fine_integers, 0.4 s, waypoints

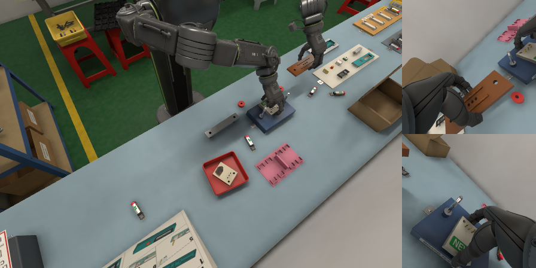R 528 81 48, 1 -1 -100, 100 -8 1, 73, tips 12 -5 105, 20 81 106, 5 81 105, -8 36 47, -18 35 43. L 501 292 127, 0 0 -100, -100 8 0, 45, tips 13 -9 104, 20 -67 105, 6 -67 105, -9 -36 47, -18 -36 43. Base. Camera 703 -424 675, -36 28 -89, 63 78 -1
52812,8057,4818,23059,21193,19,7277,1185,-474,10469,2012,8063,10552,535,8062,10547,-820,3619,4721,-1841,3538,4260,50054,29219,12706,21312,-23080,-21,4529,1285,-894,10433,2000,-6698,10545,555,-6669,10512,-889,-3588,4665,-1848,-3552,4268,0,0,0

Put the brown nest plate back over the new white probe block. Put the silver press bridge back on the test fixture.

52489,6944,11303,23063,21193,14,7911,1279,-502,10478,2017,8362,10552,538,8422,10552,-820,3518,5292,-1793,3327,4821,50406,27507,12828,21313,-23081,-14,3012,1392,-2385,10246,1931,-6041,10482,493,-5840,10336,-908,-3605,4647,-1811,-3553,4259,19,-7,-2
